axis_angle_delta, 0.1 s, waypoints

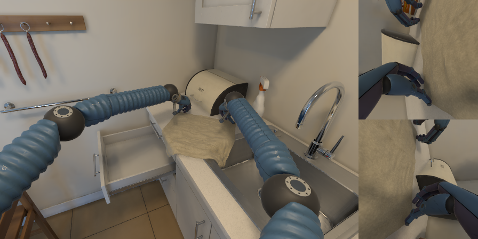R 1158 -134 937, 41 -34 -85, 68 73 4, 38, tips 15 15 144, 23 68 142, 6 68 142, -11 68 137. L 1147 170 937, 40 35 -85, -71 70 -4, 38, tips 15 -15 144, 23 -68 143, 6 -67 142, -11 -68 137. Camera 241 -167 1457, 80 31 -51, 36 -93 0

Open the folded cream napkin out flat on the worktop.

right position: 0.2 -0.2 -1.1; rotation: 0.60 -0.80 0.02 0.8; gripper: 3.8; thumb: 0.0 0.0 0.0; index: 0.0 0.0 0.0; middle: 0.0 0.0 0.0; ring: 0.0 -0.1 0.0
left position: 0.2 0.0 -1.1; rotation: -0.71 -0.55 -0.44 1.0; gripper: 3.8; thumb: 0.0 0.0 0.0; index: 0.0 0.0 0.0; middle: 0.0 0.0 0.0; ring: 0.0 0.0 0.0
